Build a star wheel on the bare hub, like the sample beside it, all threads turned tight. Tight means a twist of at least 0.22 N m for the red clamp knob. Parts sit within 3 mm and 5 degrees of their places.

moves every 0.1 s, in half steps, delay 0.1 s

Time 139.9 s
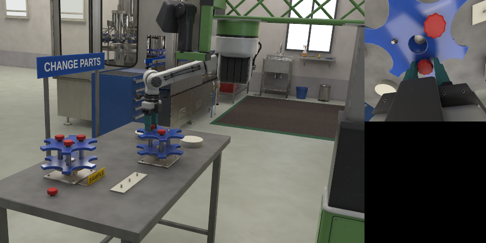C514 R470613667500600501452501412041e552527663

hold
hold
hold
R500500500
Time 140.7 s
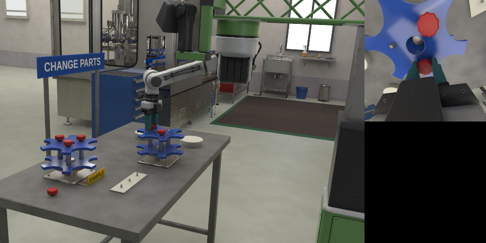C514 R470613667500600501427501432033e552528663

R500500500500616500500e502512500
R500500500500616500500
R500500500500616500500e504510500
R500500500500616500500
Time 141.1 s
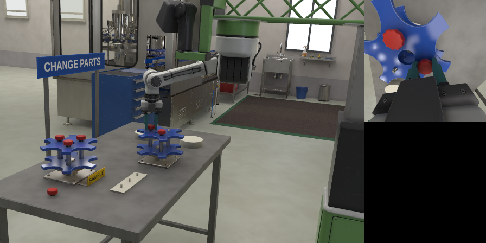C514 R470613667501600500400501498033e553530663

R500500500500616500500
R500500500500616500500e506518497
R500500500500616500500
R500500500500616500500e506516497
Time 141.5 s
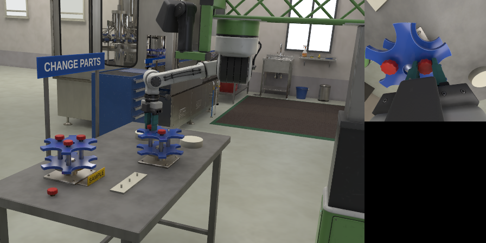C514 R470613667500600500440501580033e554535662

R500500500500616500500
R502500500500614500500e504518498
R502500500500616500500
R502500500500616500500e504518498
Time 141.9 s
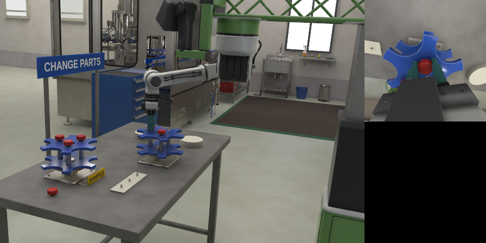C514 R470613667500600499519501598033e555539662

R500500500500616500500
R500500500500616500500e502518498
R500500500500616500500
R500500500500616498500
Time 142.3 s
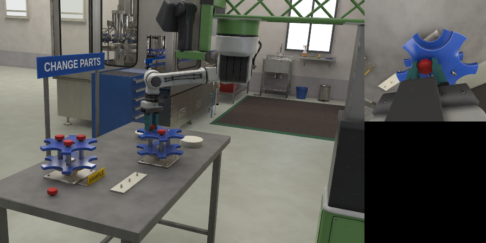C514 R470613667499600500586501551033e556543661

R500500500500616498500e501526494
R500500500500616500500
R500500500500616500500e499524494
R500500500500616500500
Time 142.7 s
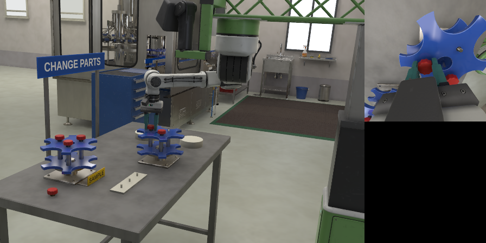C514 R470613667499600500596501471033e556549660

R500500500500608500500e499524494
R500500500500570500500
hold
hold
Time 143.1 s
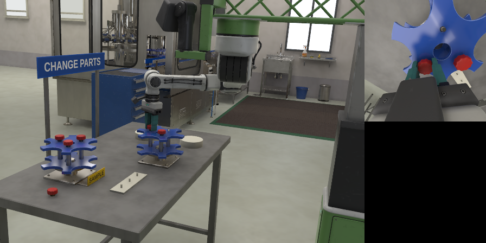C514 R470613667499600500568501427033e556552659

hold
R500500500500500500510
R500500500500500500508
hold
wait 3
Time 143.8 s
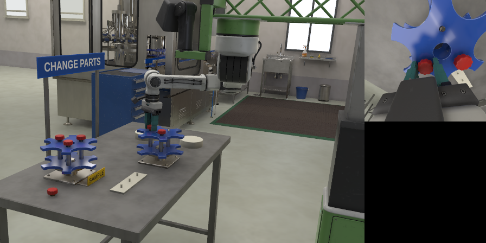C514 R470613667499600500568501427041e556552659

R500500498500474500500
R500500498500430500500e499480506
R500498500500398500500
R502498500500386500500e499468508
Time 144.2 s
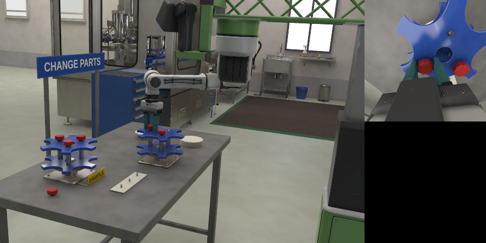C514 R470613667499600500592501462041e556549660

R502500500500384500500
R500500500500384500500
R500500500500386500500e495470507
R500498498500384500500
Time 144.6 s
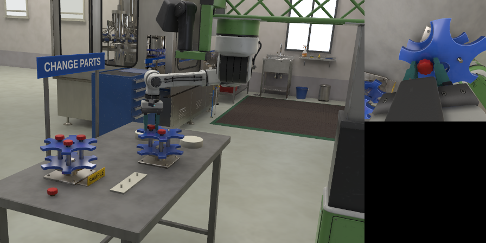C514 R470613667499600500594501534041e556545660

R500498500500384500500
R500500500500384500500e496482502
R500498500500384500500
R500498500500384500500e494474505
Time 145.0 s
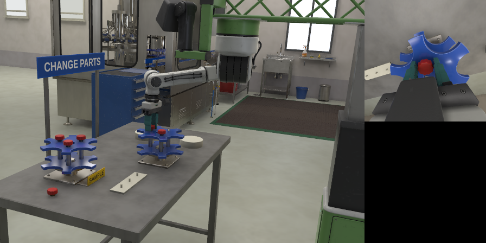C514 R470613667500600500538500592041e555540661

R502500500500386500500
R502498500500386500500
R500498500500384500500e494478503
R500500500500384500500
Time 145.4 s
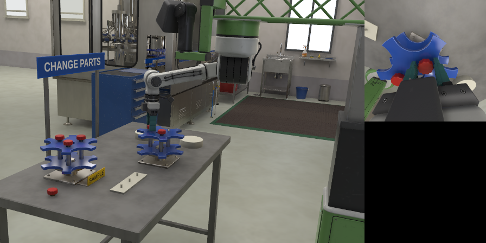C514 R470613667500600499448501585041e554535662

R500500500500384500500
R500498500500384500500e494482501
R500500500500384500500
R500500500500384502500e498482500
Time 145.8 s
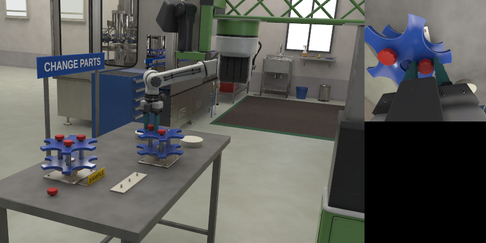C514 R470613667501600500404501528041e553532662

R502502498500384502500
R500498500500384500500
R500500500500384500500e494486503
R500498500500384500500
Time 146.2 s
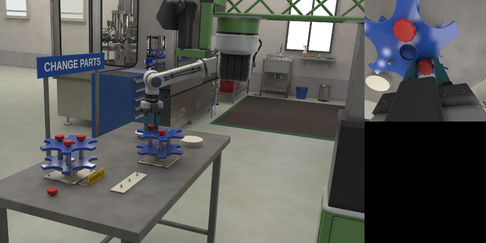C514 R470613667500600500421500439041e552528663

R502498498500410500500
R500496500500454500500
hold
hold
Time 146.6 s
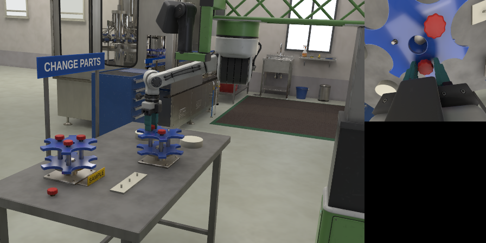C514 R470613667501600500452500412041e552527663

hold
R500498500500502502460
hold
R500500500500500500500
hold
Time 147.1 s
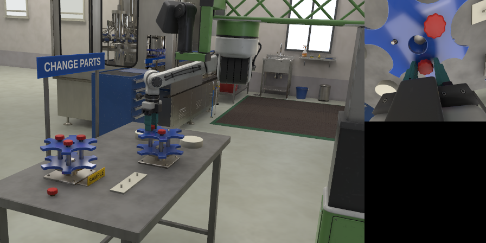C514 R470613667500600500452500412037e552528663

hold
hold
R500500500500524500500
R500500500500570500500
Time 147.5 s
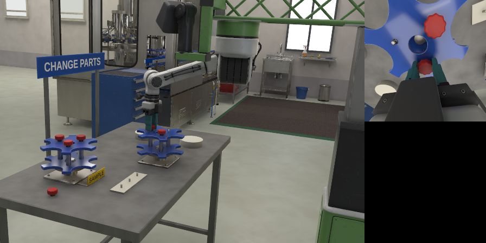C514 R470613667500600500450500413033e552528663

R500500500500602500500e502510500
R500500500500614500500
R500500500500616500500
R500500500500616500500e502510500
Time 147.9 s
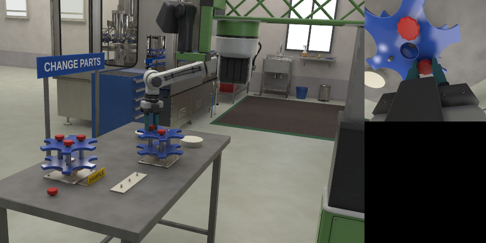C514 R470613667500600500405500467033e553531663

R500500500500616500500
R500500500500616500500
R502500500500616500500e500512500
R502500500500616500500
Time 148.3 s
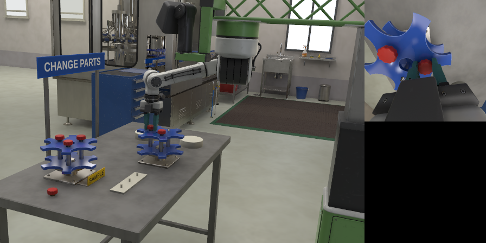C514 R470613667500600500408500539033e554533662

R502500500500616500500
R502500500500616500500
R502500500500616500500e504514498
R502500500500616500500
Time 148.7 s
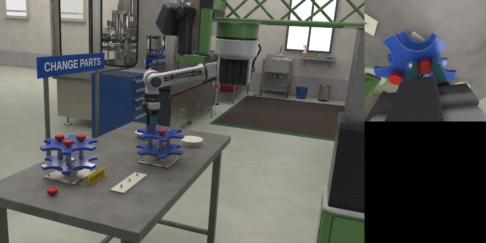C514 R470613667500600500477500597033e554537662

R502500500500616500500
R502500500500616500500e506520497
R502500498500616500500
R502500498500616500500e506522495
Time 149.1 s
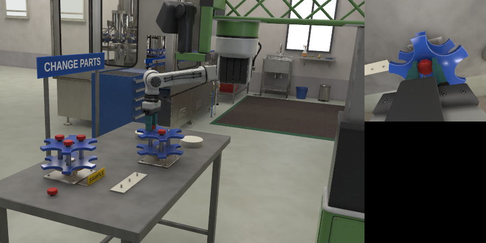C514 R470613667500600500557500582033e555541662

R502500498500616500500
R502500498500616500500e504522496
R502500498500616500500
R502500498500616500500e504522496
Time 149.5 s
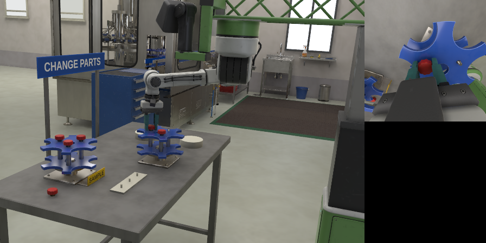C514 R470613667500600500599500512033e556546661

R500500498500616500500
R500500498500616500500e501526494
R500500498500590500500
R500500498500546500500
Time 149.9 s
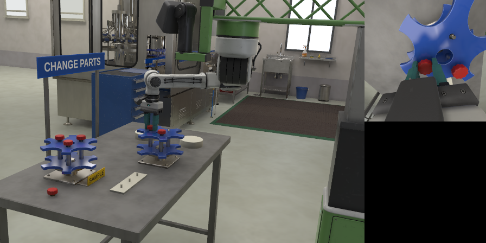C514 R470613667500600500576500435033e556551659

hold
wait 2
R500500498500500500510
R500500498500500500508
hold
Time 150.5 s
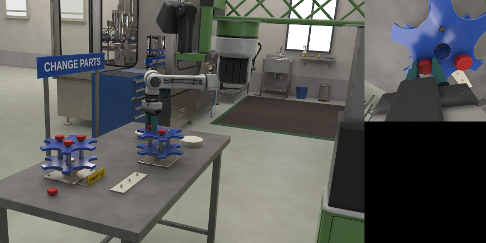C514 R470613667500600500568500427033e556552659

hold
hold
hold
R500500500500474500500
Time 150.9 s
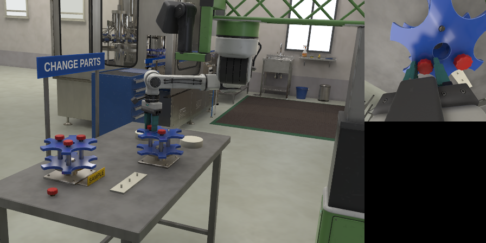C514 R470613667500600500568500427041e556552659

R500500500500430500500e500482504
R500500500500398500500
R500498502500386500500e499466508
R500500500500384500500
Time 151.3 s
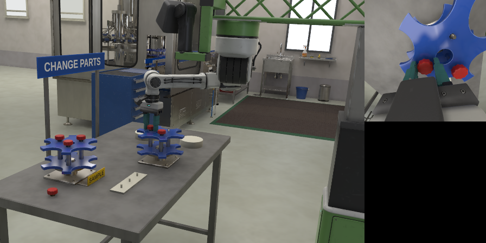C514 R470613667500600500596500471041e556547660

R500498500500384500500
R500500498500384500500e498476504
R500498500500384500500
R502498500500384500500e498474504
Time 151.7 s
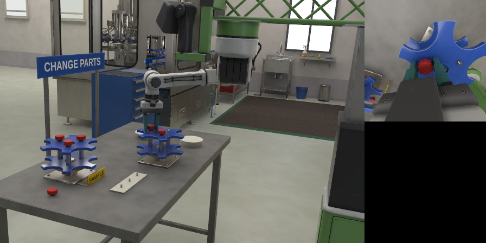C514 R470613667500600500585500552041e555542661

R502500500500384500500
R500498500500384500500
R500498500498386500500e494480503
R500500500500386500500
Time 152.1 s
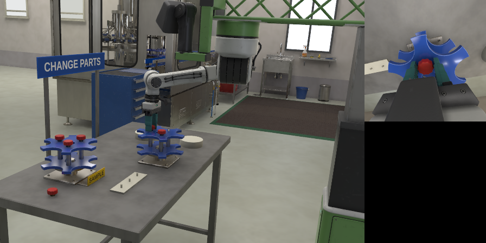C514 R470613667500600500518500598041e555538662

R500500500500384500500e496480502
R500500500500384500500
R502498500500384500500e496478502
R500500500500384500500
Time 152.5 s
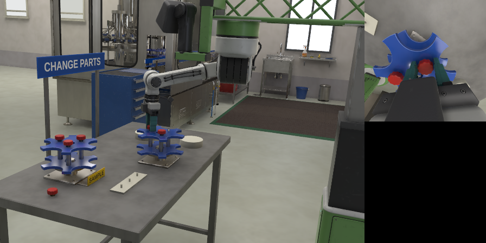C514 R470613667500600500439500579041e554534662

R500498500500384500500
R500500500500384500500e496486500
R500500500500384500500
R500500500500384500500
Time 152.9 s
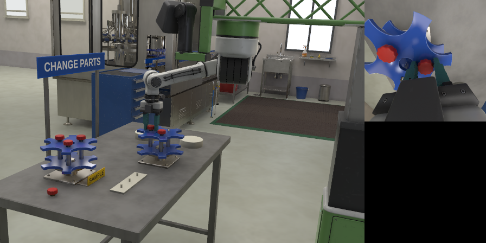C514 R470613667501600500400501508041e553531662

R500500500500384500500e498484502
R500498500500384502500
R502498498500386500500e496484502
R500496500500410500500
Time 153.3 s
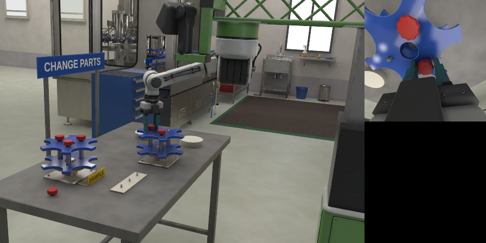C514 R470613667500600500428500431041e552528663

R500500500500454500500
hold
hold
R500498500500500500460
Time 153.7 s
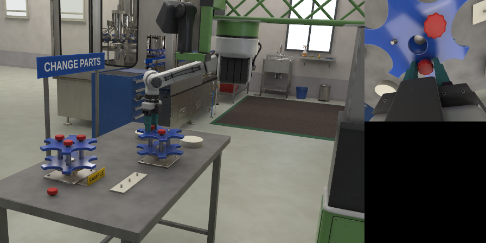C514 R470613667500600501452501412041e552528663

hold
hold
hold
hold
hold
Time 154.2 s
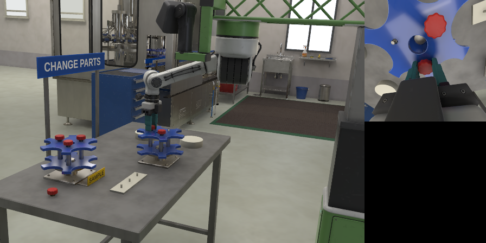C514 R470613667500600501452501412033e552528663

R500500500500508500500
R500500500500546500500
R500500500500586500500e502508500
R500500500500606500500
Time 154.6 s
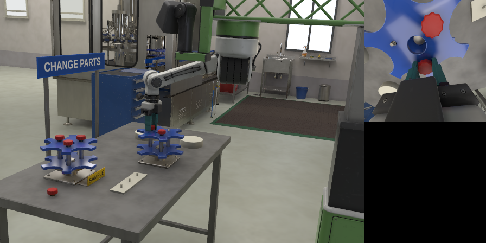C514 R470613667500600500441501419033e552528663

R500500500500610500500
R500500500500610500500e502510500
R500500500500610500500
R500500500500612500500
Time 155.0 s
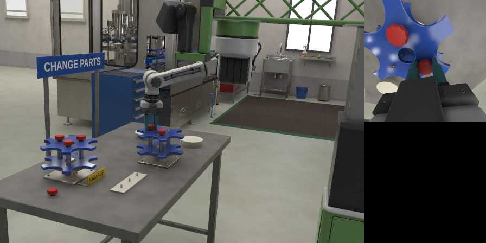C514 R470613667500600500400500494033e553531663

R500500500500612500500e502512500
R502500500500610500500
R502500500500610500500
R502500500500612500500
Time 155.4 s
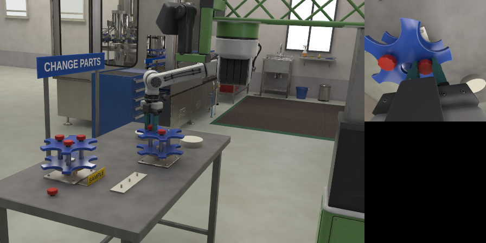C514 R470613667500600500426500567033e554534662

R502500500500612500500e504516498
R502500500500610500500
R502500500500610500500e504514498
R502500500500612500500
